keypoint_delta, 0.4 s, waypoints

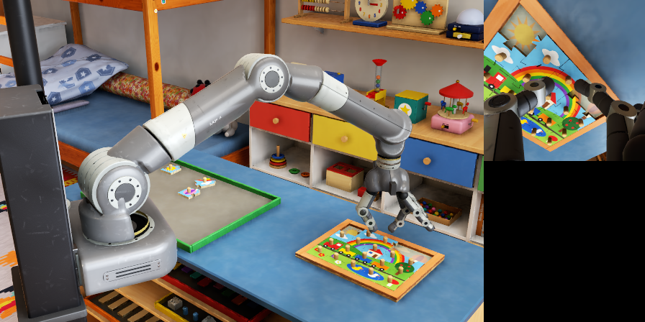R 369 781 1385, 0 100 0, 100 0 3, 28, tips 0 -27 175, 30 119 162, 0 25 178, -30 118 163. Base. Camera 845, -1 39 92, 100 2 0

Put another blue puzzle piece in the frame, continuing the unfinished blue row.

R375477597495501504504501496t500500500i500505496m500500500r500508494
